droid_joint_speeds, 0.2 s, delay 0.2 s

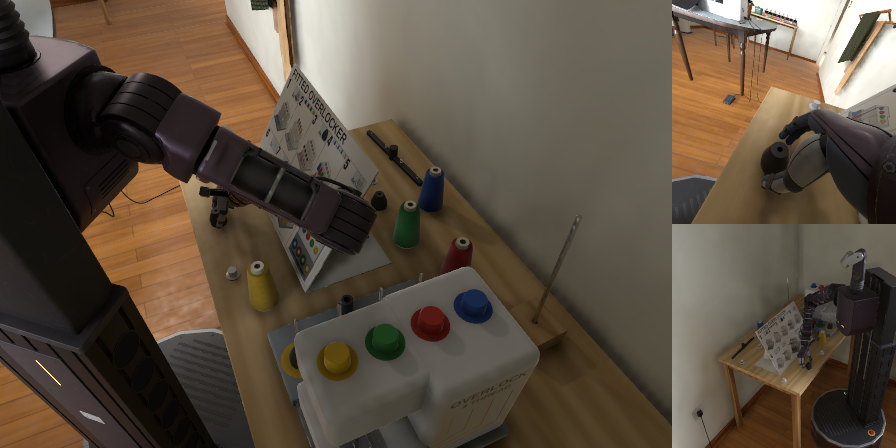R joints 13 59 -64 129 29 -36 48, 280 -68 24, -22 36 -91, 86 51 0, 52, tips 13 7 105, 20 72 105, 5 72 105, -8 34 56, -18 33 50. Torso joints 636. Base. Camera -359 -572 769, 66 23 -72, 30 -95 -2

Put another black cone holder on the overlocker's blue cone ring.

[0.00, -0.01, 0.00, -0.02, -0.01, 0.01, 0.00, 0.49, 0.000, 0.000, 0.000, 0.000, -0.005, 0.000, 0.000, -0.005, 0.000, 0.000, 0.000, 0.000, 0.000, 0.000, 0.000, 0.000, 0.000, 0.000, 0.00]
